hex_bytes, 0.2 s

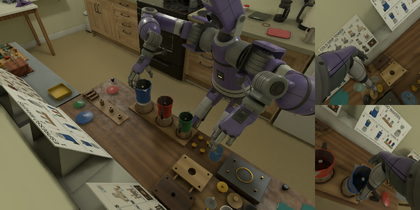R -79 615 813, 3 100 2, -71 4 -70, 96, tips 15 -17 121, 21 110 121, 4 111 123, -13 111 119. L 225 529 379, 0 100 1, 81 0 59, 93, tips 15 7 125, 24 -101 125, 6 -101 125, -10 -40 66. Base. Camera 832, 0 70 72, 100 0 0

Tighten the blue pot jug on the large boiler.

8047E07F380A7D3351000800800800800800800800800800800800800800800800800800800073800800800800800800800800800800800800800800800
